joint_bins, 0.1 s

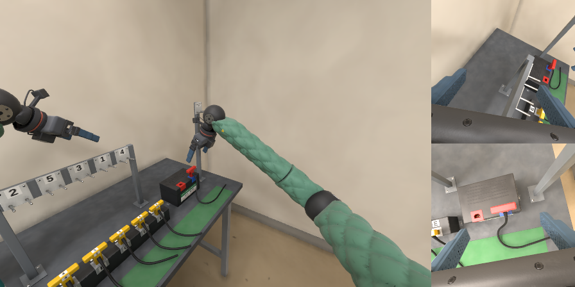R joints 68 24 -47 96 -114 98 7, 867 -21 226, 27 33 -90, 77 -64 -1, 110. L joints 51 55 -15 120 -112 88 21, 750 368 369, 72 -31 -62, -37 -93 4, 110. Torso joints 549. Camera 155 -9 566, 92 -12 -37, -13 -99 0

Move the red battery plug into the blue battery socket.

done
